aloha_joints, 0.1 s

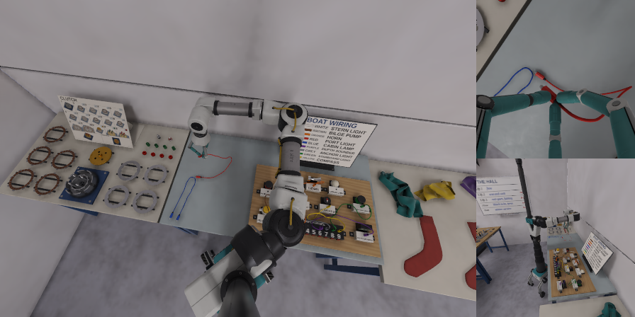R joints 101 50 -102 97 -83 78 -8, 538 -178 216, 8 10 -99, -60 -79 -12, 7, tips 0 -13 199, 8 4 200, -8 4 200. Torso joints 449. Base. Camera 32 -46 1103, 38 -27 -89, -59 -81 0
[1.771, 0.876, -1.788, 1.691, -1.449, 1.369, -0.132, 0.04, 0.000, -0.013, 0.199, 0.008, 0.004, 0.200, -0.008, 0.004, 0.200, 0.449, 0.000, 0.000, 0.000]

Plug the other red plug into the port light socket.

[1.795, 0.852, -1.834, 1.754, -1.460, 1.519, -0.130, 0.00, 0.000, -0.014, 0.199, -0.002, 0.002, 0.197, 0.002, 0.002, 0.197, 0.449, 0.000, 0.000, 0.000]
